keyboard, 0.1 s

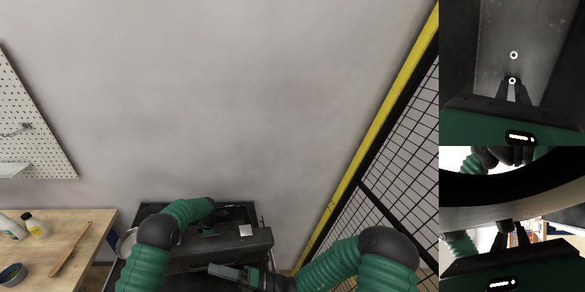R -24 659 256, -97 -7 21, -3 98 20, 22. L -50 856 452, 0 100 0, 12 0 -99, 15. Base. Camera 874, 0 56 83, 100 0 0

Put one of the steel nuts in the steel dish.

R> x22 L> r7 x15
